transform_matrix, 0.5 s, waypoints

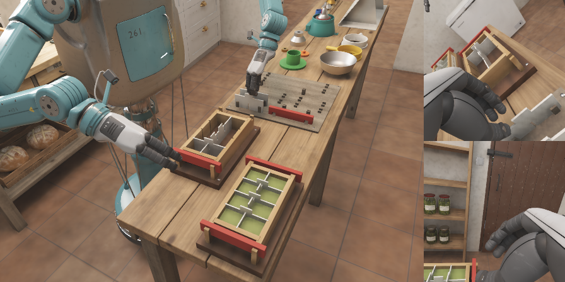R 558 -341 1059, 37 51 -78, 92 -29 24, 30, tips 15 24 124, 24 70 125, 6 69 125. L 414 194 894, 0 0 -100, -17 99 0, 13, tips 15 -33 125, 24 -61 125, 6 -61 125. Base. Camera 939 -640 1479, -51 58 -63, 78 62 -6
right matrix: 0.100 0.925 0.367 0.558 0.807 -0.292 0.514 -0.341 0.582 0.245 -0.775 1.059; gripper: 0.030; thumb: 0.015 0.024 0.124; index: 0.024 0.070 0.125; middle: 0.006 0.069 0.125
left matrix: -0.986 -0.167 -0.002 0.414 -0.167 0.986 0.000 0.194 0.002 0.001 -1.000 0.894; gripper: 0.013; thumb: 0.015 -0.033 0.125; index: 0.024 -0.061 0.125; middle: 0.006 -0.061 0.125
base: 0.000 0.000 0.000

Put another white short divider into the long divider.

right thumb: 0.015 0.025 0.124
left matrix: -0.987 -0.159 0.004 0.414 -0.159 0.987 0.004 0.193 -0.004 0.003 -1.000 0.852; thumb: 0.015 -0.033 0.124
